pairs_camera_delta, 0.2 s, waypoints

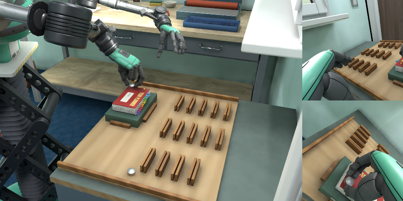R -71 -64 1061, 4 86 50, 98 8 -20, 19, tips 15 30 124, 24 63 125, 7 66 125, -10 43 56, -22 42 51. L 66 -193 1177, -10 99 -12, -58 4 81, 96, tips 15 12 123, 21 -106 124, 4 -106 125, -13 -107 122, -28 -104 102. Base. Camera 580, 0 -86 -52

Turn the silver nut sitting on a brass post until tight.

R: position x=-1 y=+0 z=-1 rotation rx=+0.1 ry=-22.1 rz=-12.8 grip=+1 thumb thumb_x=+0 thumb_y=-1 thumb_z=+0 index index_x=+0 index_y=+1 index_z=+0 middle middle_x=+0 middle_y=+1 middle_z=+0 ring ring_x=+0 ring_y=-1 ring_z=+1 little little_x=+0 little_y=+0 little_z=+1
